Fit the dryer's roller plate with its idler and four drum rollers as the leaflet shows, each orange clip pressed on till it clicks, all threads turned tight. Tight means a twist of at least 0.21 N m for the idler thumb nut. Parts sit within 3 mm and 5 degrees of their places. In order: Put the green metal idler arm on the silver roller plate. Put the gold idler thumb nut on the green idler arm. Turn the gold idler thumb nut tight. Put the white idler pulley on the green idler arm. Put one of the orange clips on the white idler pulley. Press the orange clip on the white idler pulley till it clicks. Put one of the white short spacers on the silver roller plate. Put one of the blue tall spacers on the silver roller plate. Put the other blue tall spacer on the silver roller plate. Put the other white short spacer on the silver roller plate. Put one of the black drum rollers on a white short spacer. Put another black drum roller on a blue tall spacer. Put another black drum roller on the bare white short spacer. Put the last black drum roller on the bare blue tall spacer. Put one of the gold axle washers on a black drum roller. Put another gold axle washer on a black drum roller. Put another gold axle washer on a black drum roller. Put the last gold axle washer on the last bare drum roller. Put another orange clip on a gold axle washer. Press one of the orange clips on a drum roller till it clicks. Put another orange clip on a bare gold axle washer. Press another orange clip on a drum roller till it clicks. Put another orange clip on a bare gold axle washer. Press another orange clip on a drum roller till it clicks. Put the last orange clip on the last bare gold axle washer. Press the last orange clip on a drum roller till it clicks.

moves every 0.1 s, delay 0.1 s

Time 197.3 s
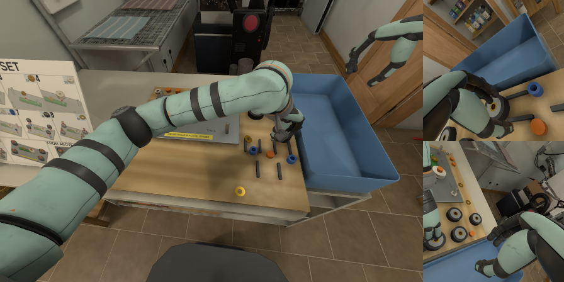C555 R575552322500600500462500592034t512516605i518562605m503562605e624543251 L548594314499600500405499470041t512487605i518434606m503434605e455569304 E507542

L514503478500531499500
L506501488499519499500
L501499496
L499498499500501500500
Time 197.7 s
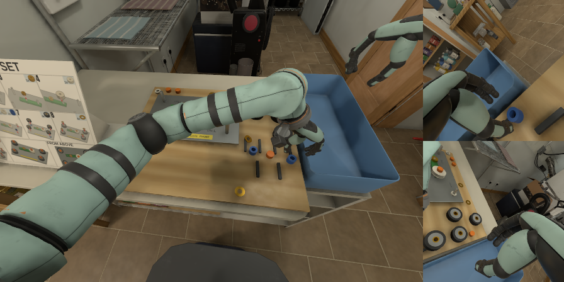C555 R575552322500600500462500592034t512516605i518562605m503562605e624543251 L555596304500600500401500512041t512487605i518434606m503434605e462571302 E507542

hold
R499498499 L499501499t500496500i499503500m500503500
L499509499t500494500i499505500m500505500
L499517499i500506500m500505500
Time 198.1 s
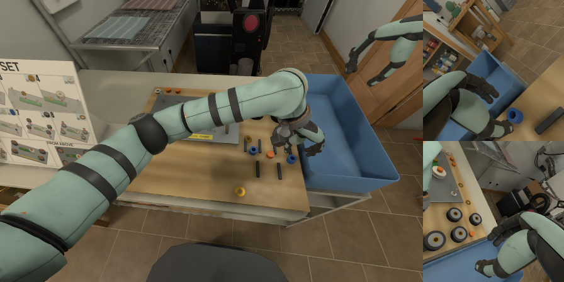C555 R575552322500600500462500592034t512516605i518562605m503562605e624543251 L555596304500600500401500513040t512487605i518434606m503434605e462571301 E507542

L499518500t500495500i500506500m500505500
L499516500t500495500i500506500m500505500
L499511499t500495500i500506500m500505500
L499507499t500495500i500506500m500505500
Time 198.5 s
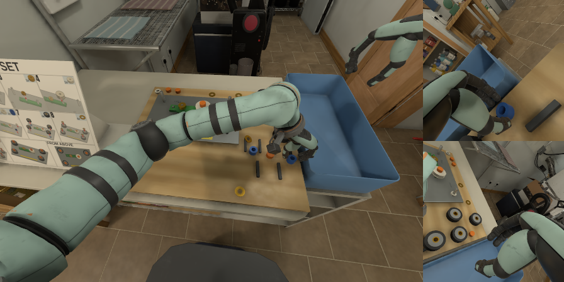C555 R575552322500600500462500592034t512516605i518562605m503562605e624543251 L555604304500600500401500513027t513481605i518441606m503441605e462576300 E507542

L499503499t500495500i500506500m500505500
Lt500500499i500501500m500505500
Lm500505500
Lt500498499i500503499m500501500
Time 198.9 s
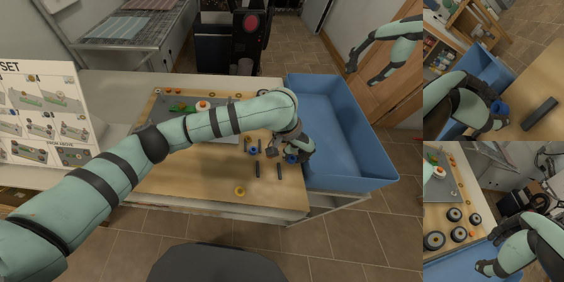C555 R575552322500600500462500592034t512516605i518562605m503562605e624543251 L555607304500600500401500513019t513478605i518446606m503446605e462578299 E507542

Lt501493499i500506498m500500499
Lt501489498i500508498m500501499
L498497499
L496492500m500502499
